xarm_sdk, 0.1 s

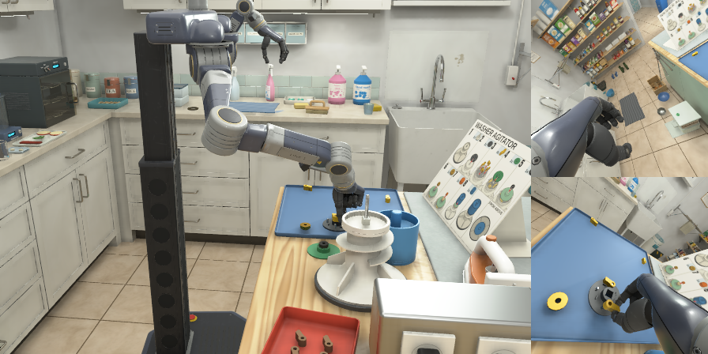R 452 -317 51, 0 0 -100, 45 89 0, 0, tips 15 37 124, 16 58 125, 6 45 63, -10 43 56, -22 42 51. L 281 421 406, 0 0 -100, -100 0 0, 40, tips 15 -19 124, 21 -74 125, 4 -75 125, -12 -75 122, -27 -77 109. Base. Camera 211 -1601 635, 2 94 -34, 100 -2 0
right.set_servo_cartesian([451.7, -316.8, 50.7, -179.7, -0.1, 153.3])
right.set_gripper_position(0)
right.move_thumb(14.9, 37.4, 124.0)
right.move_index(16.1, 58.3, 124.9)
right.move_middle(6.4, 45.2, 63.0)
right.move_ring(-10.0, 43.3, 55.9)
right.move_little(-21.9, 41.9, 51.1)
left.set_servo_cartesian([281.1, 420.8, 406.0, -179.9, 0.1, -90.0])
left.set_gripper_position(353)
left.move_thumb(15.2, -19.5, 123.9)
left.move_index(21.0, -74.2, 125.1)
left.move_middle(4.1, -74.6, 125.2)
left.move_ring(-12.4, -74.9, 121.7)
left.move_little(-27.4, -77.3, 109.5)
base.move(0.0, 0.0, 0.0)

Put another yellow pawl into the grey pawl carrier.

right.set_servo_cartesian([451.6, -315.7, 45.1, -179.8, -0.2, 153.5])
right.move_thumb(16.7, 47.2, 120.8)
right.move_index(17.7, 48.2, 121.5)
right.move_middle(6.4, 45.2, 62.9)
right.move_ring(-10.2, 43.6, 55.6)
right.move_little(-21.5, 42.0, 51.3)
left.set_servo_cartesian([281.1, 420.7, 406.0, -179.9, 0.0, -90.0])
left.set_gripper_position(356)
left.move_thumb(15.3, -19.2, 124.0)
left.move_index(21.0, -73.4, 125.4)
left.move_middle(4.1, -75.2, 124.9)
left.move_ring(-12.4, -74.7, 121.7)
left.move_little(-27.2, -77.7, 109.4)
